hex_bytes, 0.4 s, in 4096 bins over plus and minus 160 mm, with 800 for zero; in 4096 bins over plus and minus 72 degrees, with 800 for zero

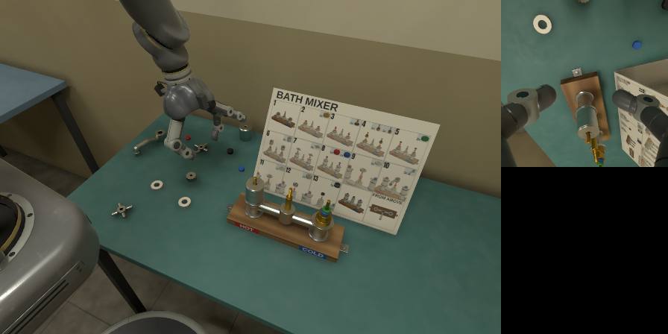R -114 466 556, 18 98 -4, 63 -9 77, 61, tips 0 -43 168, 30 125 157, 0 41 170, -30 125 157. Camera 661, 1 70 71, 100 -1 0

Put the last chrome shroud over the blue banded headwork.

A59AA18F779484054699A800800800800800800800800800800800800
